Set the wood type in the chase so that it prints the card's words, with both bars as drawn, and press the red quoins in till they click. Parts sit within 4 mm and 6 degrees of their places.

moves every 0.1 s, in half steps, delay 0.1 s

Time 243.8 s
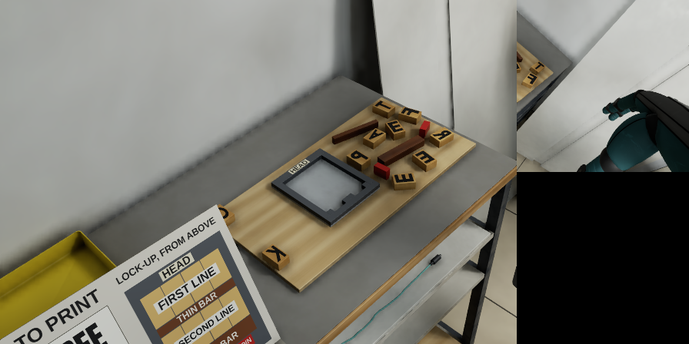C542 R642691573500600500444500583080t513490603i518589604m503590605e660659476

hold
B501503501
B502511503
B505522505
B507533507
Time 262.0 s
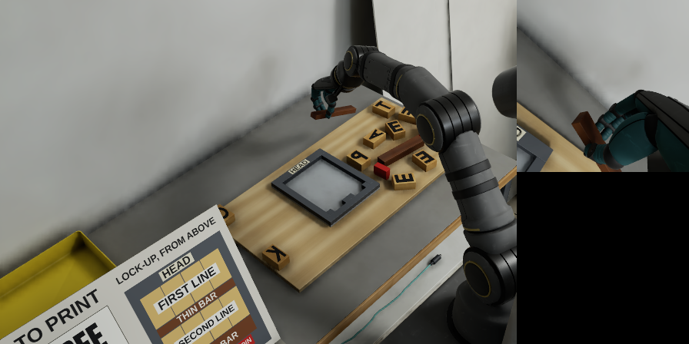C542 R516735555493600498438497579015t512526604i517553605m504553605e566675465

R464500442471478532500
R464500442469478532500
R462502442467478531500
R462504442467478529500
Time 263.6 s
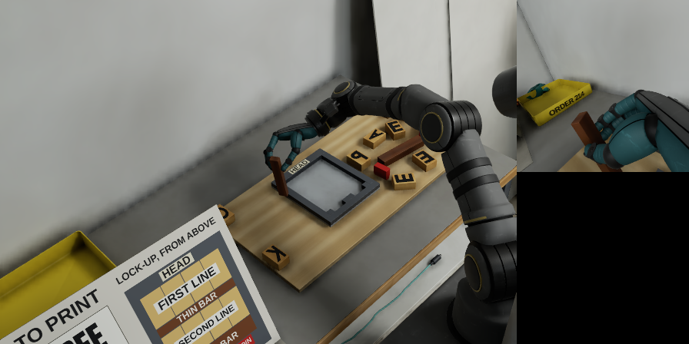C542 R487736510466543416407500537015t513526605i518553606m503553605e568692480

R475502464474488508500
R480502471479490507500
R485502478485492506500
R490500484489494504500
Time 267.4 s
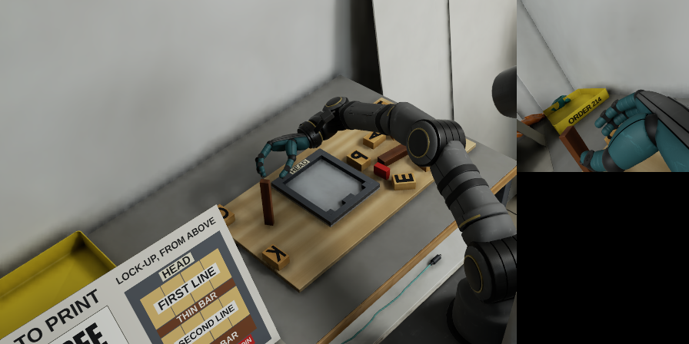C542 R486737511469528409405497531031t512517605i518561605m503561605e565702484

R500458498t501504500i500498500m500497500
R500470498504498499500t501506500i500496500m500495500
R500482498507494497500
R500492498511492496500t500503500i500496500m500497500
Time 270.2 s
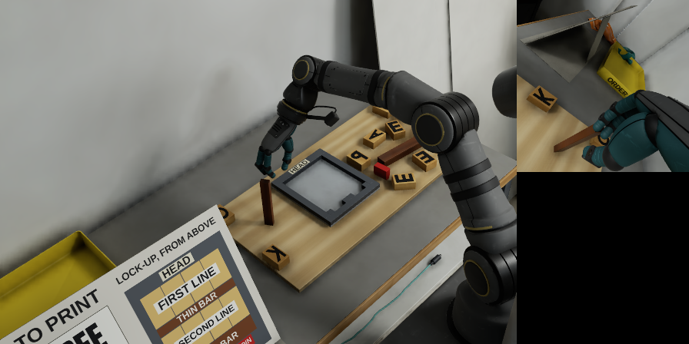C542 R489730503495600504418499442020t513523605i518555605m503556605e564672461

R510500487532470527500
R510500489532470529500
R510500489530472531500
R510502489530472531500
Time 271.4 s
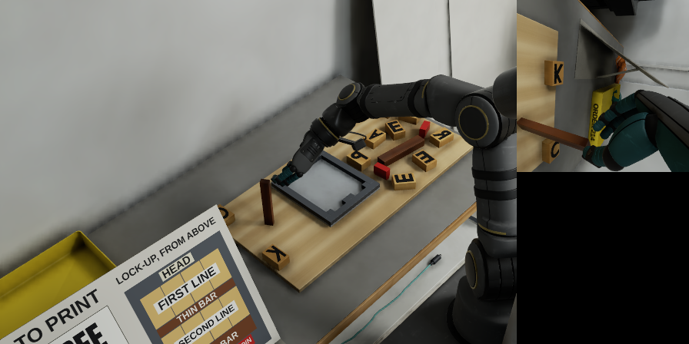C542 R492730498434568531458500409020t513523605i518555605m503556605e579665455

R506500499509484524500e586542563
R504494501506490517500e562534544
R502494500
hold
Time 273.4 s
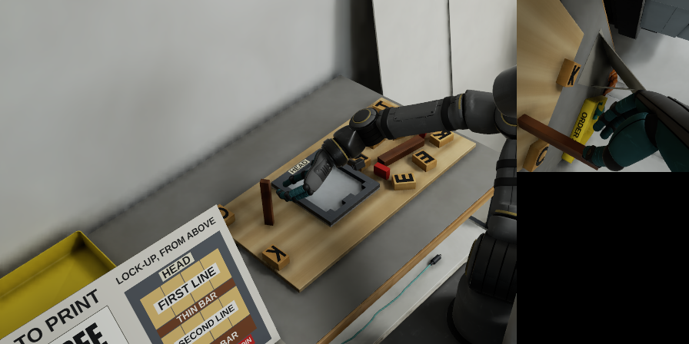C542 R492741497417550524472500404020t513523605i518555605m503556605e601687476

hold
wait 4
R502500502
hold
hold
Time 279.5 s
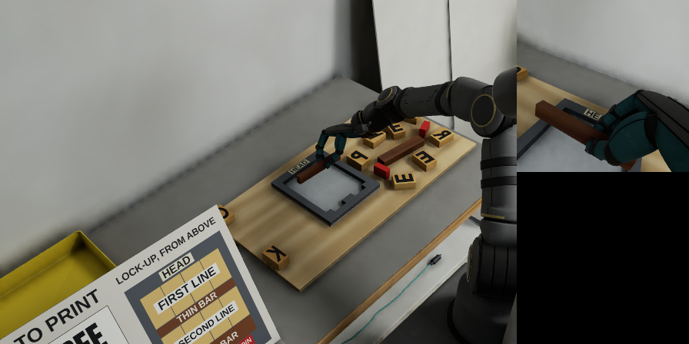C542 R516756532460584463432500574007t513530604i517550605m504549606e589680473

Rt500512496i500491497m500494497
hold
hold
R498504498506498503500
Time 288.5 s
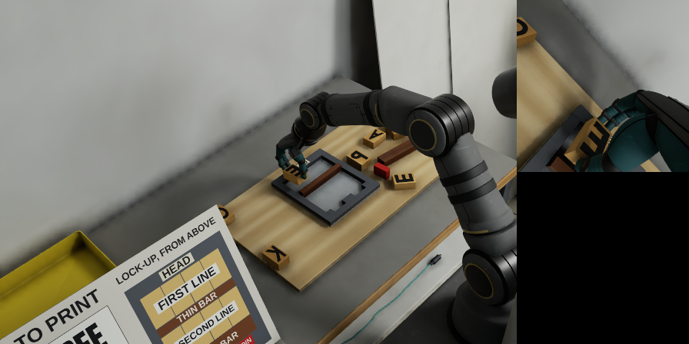C542 R497754528510599489433515573045t513508605i518566605m503566605e560674461

R500518502502498498500
R500524502
R498524500
R500522500
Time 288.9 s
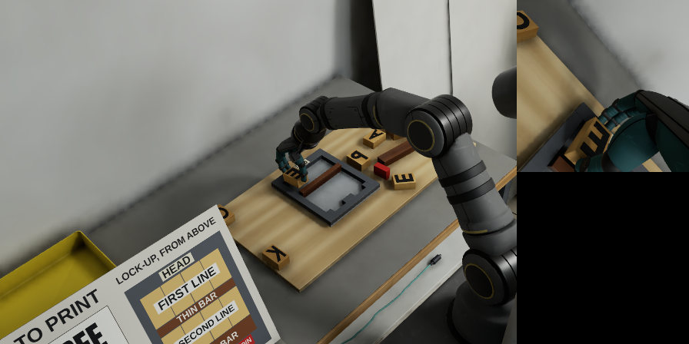C542 R497758528511599490433515573045t513508605i518566605m503566605e559675462

R498520500
R498512500
R498506498
hold
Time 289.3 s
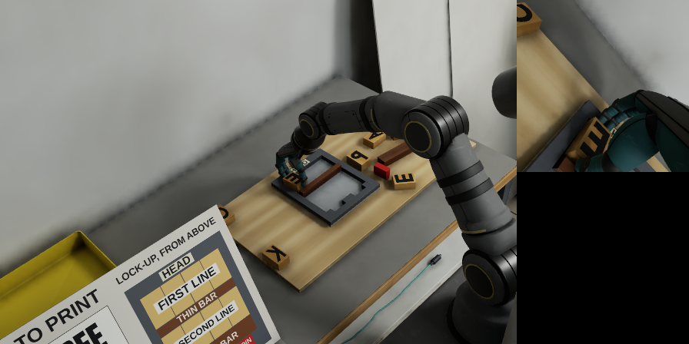C542 R497760527511599490433515573045t513508605i518566605m503566605e558675462

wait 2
R500500502t500508500i500495500m500497500
R500502502t501500500i500499500m500499500
Rt500499500i500501500m500501500
Rt500499500i500502500m500502500
Rt500499500i500503500m500503500
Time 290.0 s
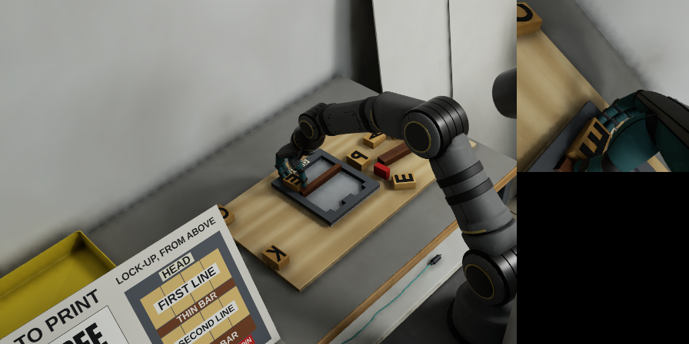C542 R497760527511599490433515573048t513506605i518566605m503567606e558676462

Rt500498500i500504500m500504500
R500496500t500497500i500505500m500505500
R502490500i500506500m500505500
R510480499500510500500i500508500m500507500
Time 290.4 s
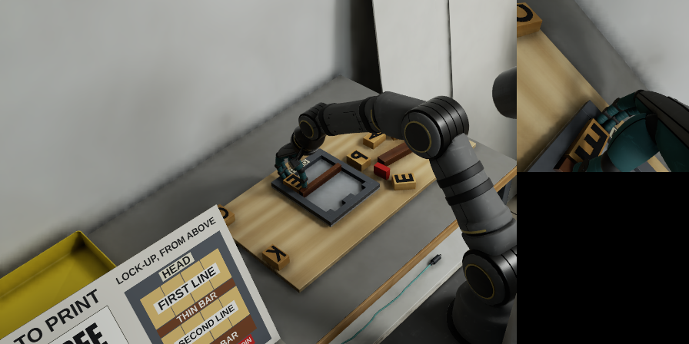C542 R497759527511599490433515573057t513503605i518572605m503573606e558675462

R524470500500522500500t500501500i500504500m500504500
R547466499502546502500t500501500m500502500
R569468496504568503500
R594478496506594503500m500499500
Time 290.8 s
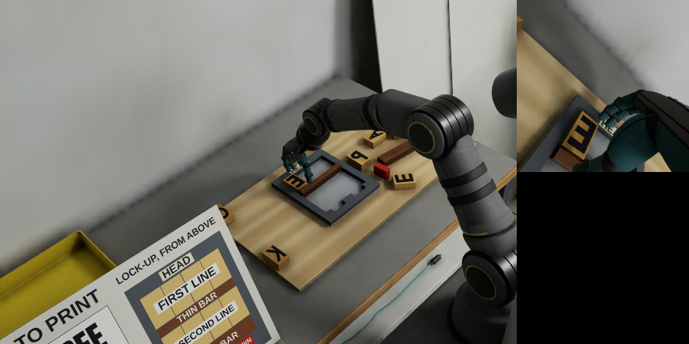C542 R504754527508599489452514587059t513504605i518575605m503576606e558670455

R610488494508612501500
R622494494508624501500
R626496495508628499500
R626498495509630497500e483500479
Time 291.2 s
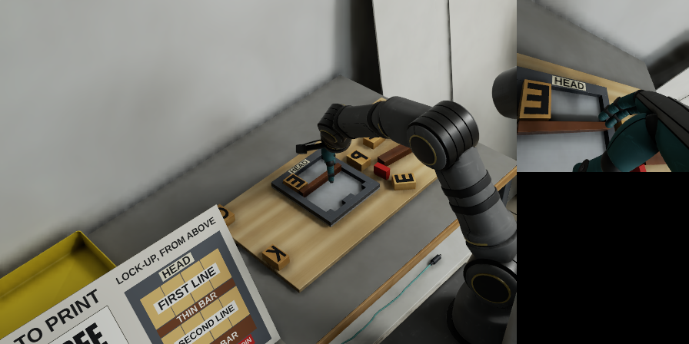C542 R524753526498600490521510597059t513504605i518575605m503575606e556666444

R626500495509630493500
R626504495507630491500
R622508494505626491500
R608512494503614490500
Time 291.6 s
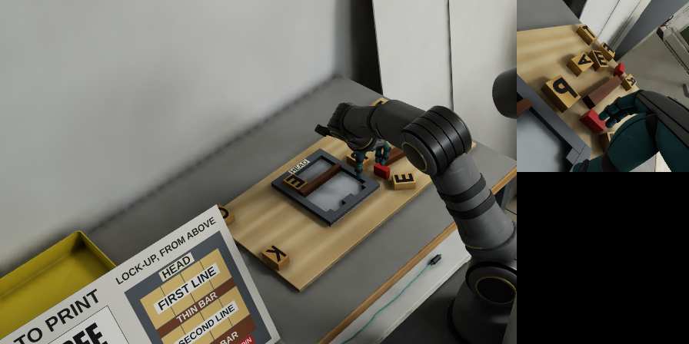C542 R548754525496600498589504546059t513504605i518575605m503575606e552669445

R592514493501596492500
R567512496501570494500
R545508499501546496500
R522504499501524496500
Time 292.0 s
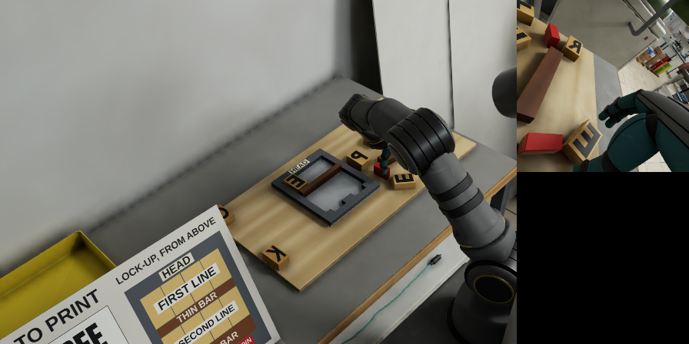C542 R559755524499600500600501508059t513504605i518575605m503575606e549673451

hold
hold
hold
R500514502
R500528500
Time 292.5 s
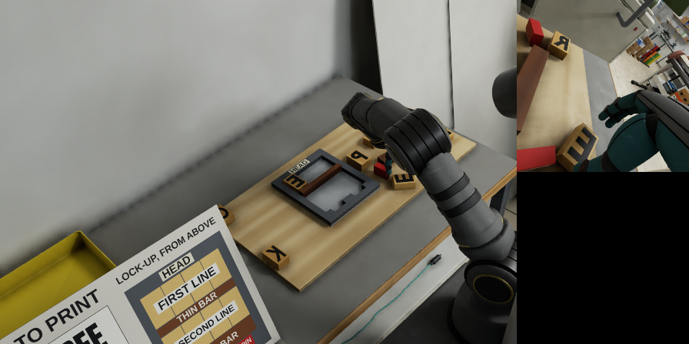C542 R560756524500600500600500503059t513504605i518575605m503575606e548674452

R500536500498500502500
R502532500t500501500i500498500m500497500
R502522502t500503500i500496500m500495500
R500514500i500496500m500495500
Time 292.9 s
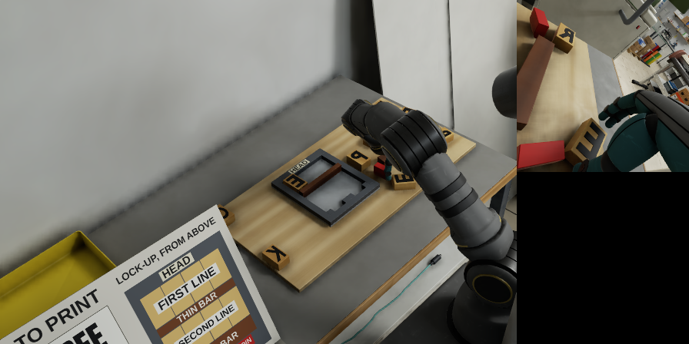C542 R561761524500600499600500503057t513504605i518574605m503573606e547676454

R500506500t500503500i500496500m500495500
Rt500503500i500495500m500495500
Rt500503500i500495500m500495500
Rt499500500i500495500m500499500
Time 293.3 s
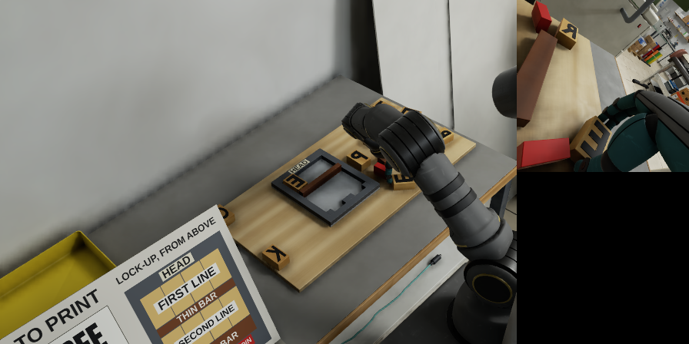C542 R561763524500600499600500503048t513507605i518568605m503567606e547677454

Rt500499500i500495500
R500498502t500503500i500499500m500498499
R500492502t501510499i500497499m500496499
R500484500t501516499i499494499m500495499
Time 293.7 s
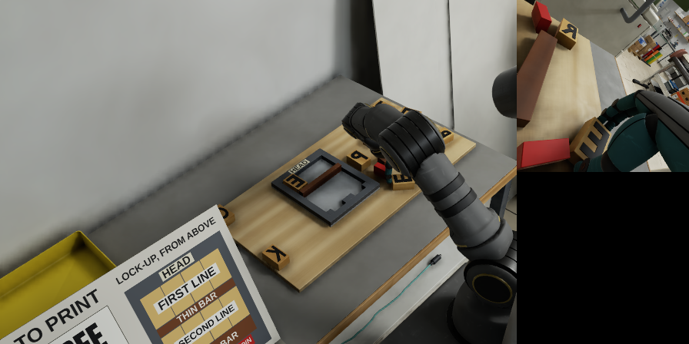C542 R560762524500600499600500503047t513507605i518566605m503566605e547677454

R498470500500498500500i499492499
R496460501500494500500t500514499i500490499m500493499
R483456504500480500500
R467460507500462502500i500491499
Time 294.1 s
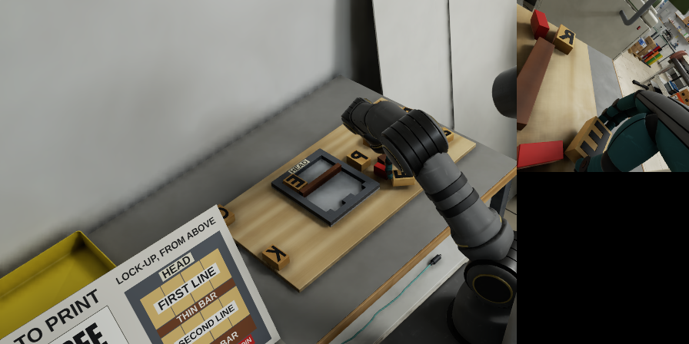C542 R560757524500600499600501506045t513508605i518566605m503566605e549674452

R446470510499436504500
R427484513499416506500
R413494515497398506500
R403498516495388507500
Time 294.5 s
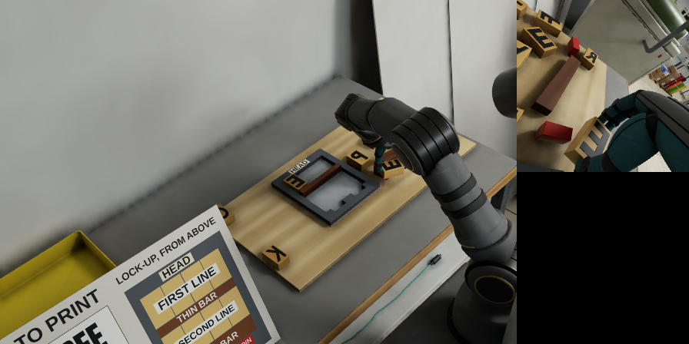C542 R550753526497600498589503545045t513508605i518566605m503566605e552669446

R398498517493382507500
R396500519493380507500
R396500519493378505500
R396500519493380503500
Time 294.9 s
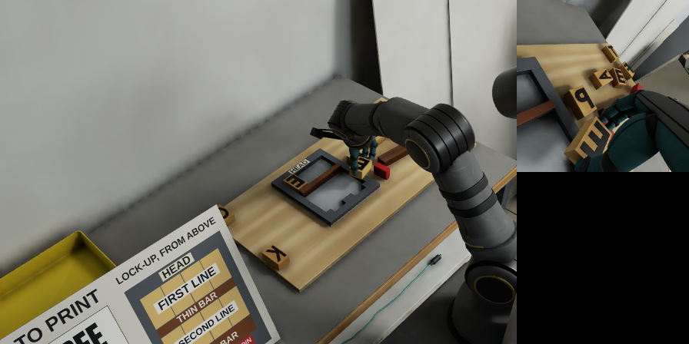C542 R529753529498600491528509596045t513508605i518566605m503566605e557667446

R398500519494382501500
R400502519492386501500
R412504517494396501500
R427504515494412501500
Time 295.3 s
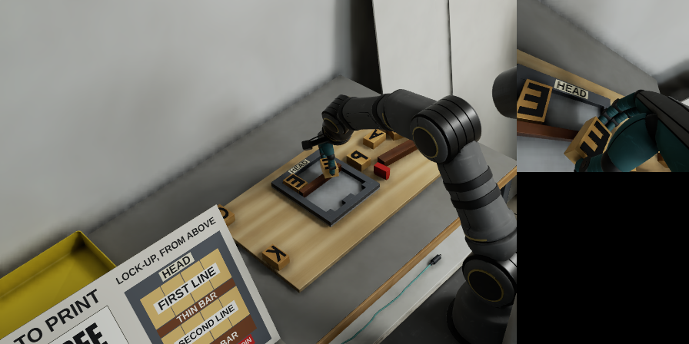C542 R513753532506599488467514593045t513508605i518566605m503566605e560670456

R448504510496438501500
R465502507496460501500
R481502503498480502500
hold
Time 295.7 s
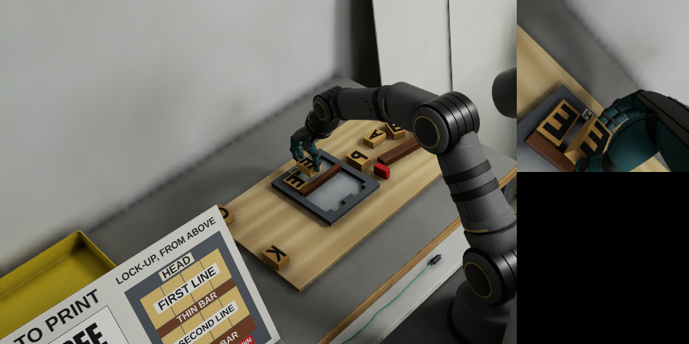C542 R504753533511599489435516574045t513508605i518566605m503566605e562674463

R500500502500498502500
hold
hold
R498508500500498498500
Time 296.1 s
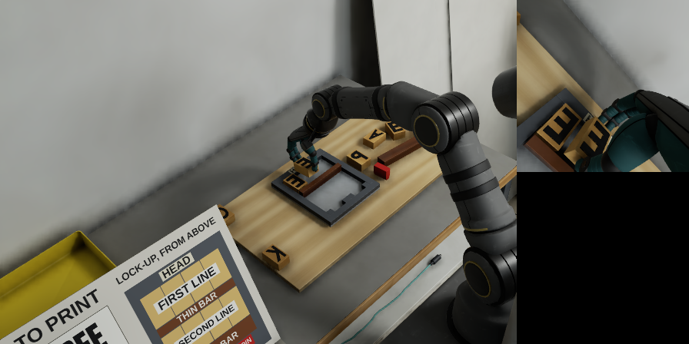C542 R504754533510599489433515573045t513508605i518566605m503566605e562674463

R496518501501496496500
R496524501
R498526502500498498500
R498522500
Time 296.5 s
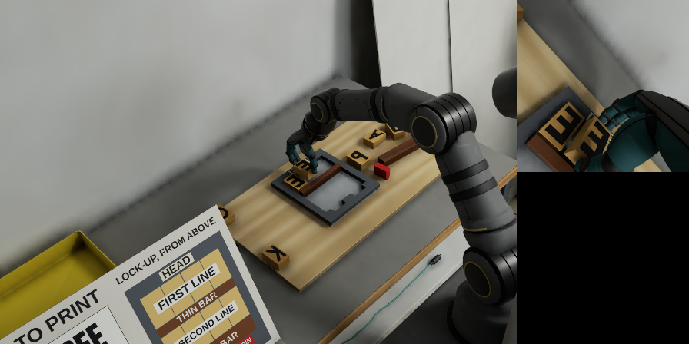C542 R503757534512599489432516572045t513508605i518566605m503566605e561676465

R498518498
R496512497
hold
R498502498
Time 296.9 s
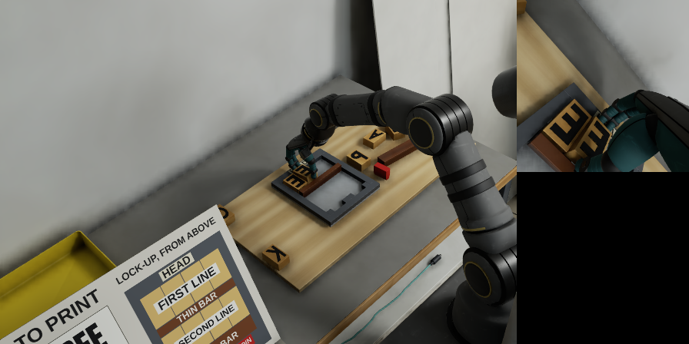C542 R503760533513599489432517572045t513508605i518566605m503566605e560677465

hold
hold
hold
R500502500t500511499i500494499m500495499
Rt500504500i500498500m500498500
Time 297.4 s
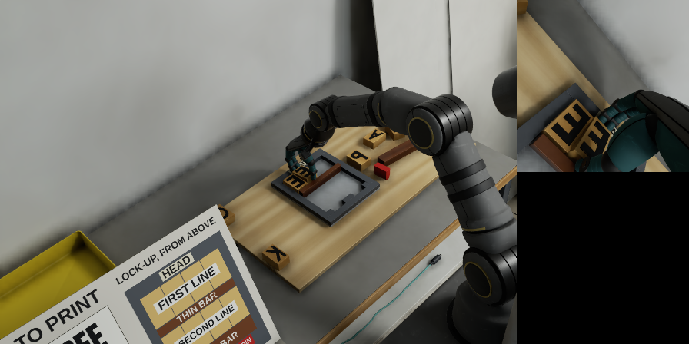C542 R503760533512599489432516572045t513508605i518566605m503566605e560677465

Rt500499500i500501500m500501500
Rt500499500i500502500m500502500
Rt500499500i500503500m500502500
R500502502t500499500i500504500m500503500
R500498502t500497500i500505500m500505500
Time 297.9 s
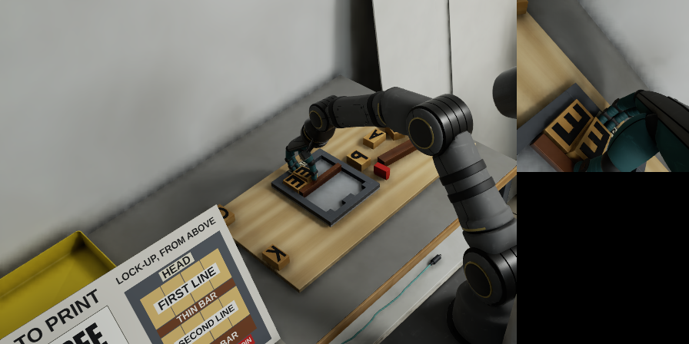C542 R503760533512599489432516572049t513505605i518567605m503567605e560676465

R502492502i500505500
R512480504500506500500i500510500m500509500
R525470508500514500500t500500499i500506500m500506500
R550466516502528502500t500501500i500502500m500503500
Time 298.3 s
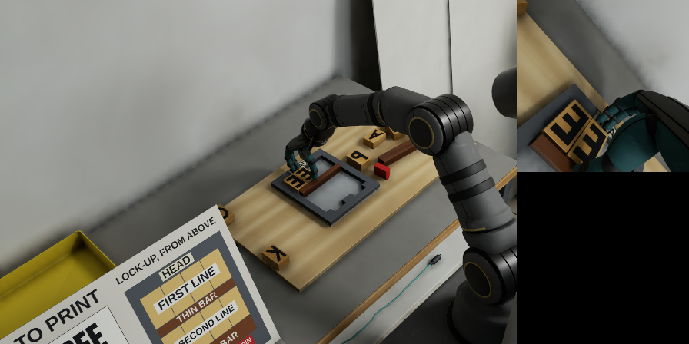C542 R504758533512599489434516573059t513503605i518575605m503575605e561675464

R575468525504542503500m500499500
R606478534504558503500
R627488541506570503500
R643494546506580503500
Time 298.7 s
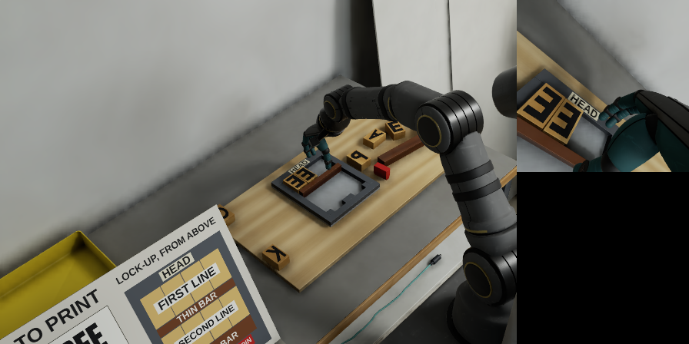C542 R518753538507599488456514589059t513504605i518575605m503575605e564670459

R650498549508584501500
R652498549508586499500
R652500549508586499500
R652500549509586497500
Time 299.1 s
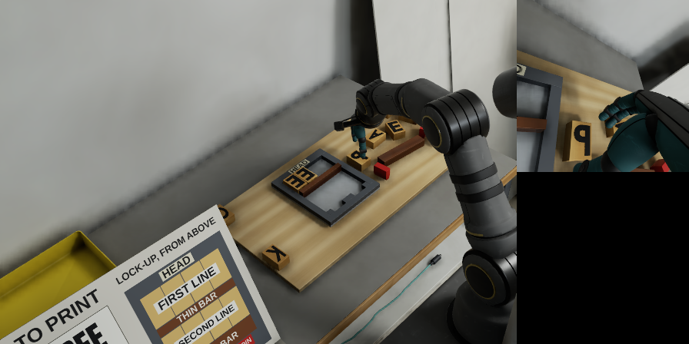C542 R544753547500600491505509599058t513504605i518575605m503575605e563669457

R652502549509586497500
R648504548509584495500
R643508548509582493500
R625512541507572493500
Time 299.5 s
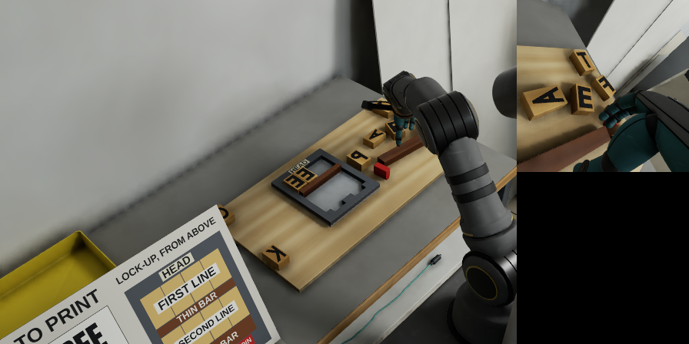C542 R574753556497600497560504580058t513504605i518575605m503575605e560675463

R604512534505560495500
R573512523503542496500
R548508515503528496500
R523506507
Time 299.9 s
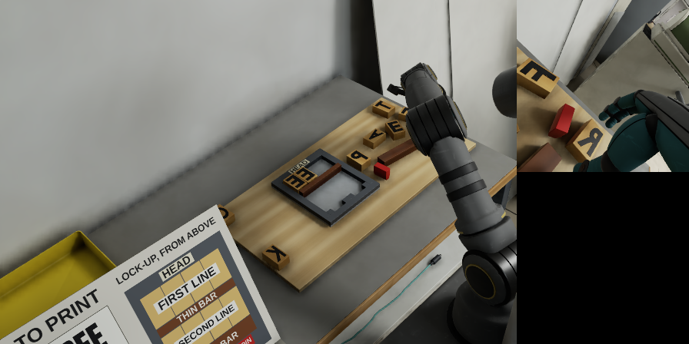C542 R589755561499600500581501558058t513504605i518575605m503575605e560682471

R510502503
hold
hold
hold
hold
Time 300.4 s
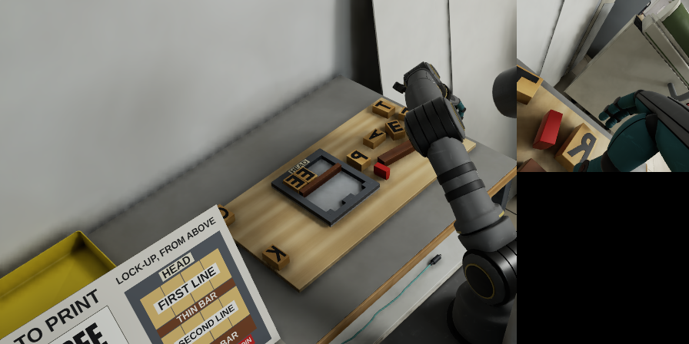C542 R590756562500600500582500557058t513504605i518575605m503575605e560683471

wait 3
R500512500
R500526500
R500534500
R500532500t500502500i500497500m500497500
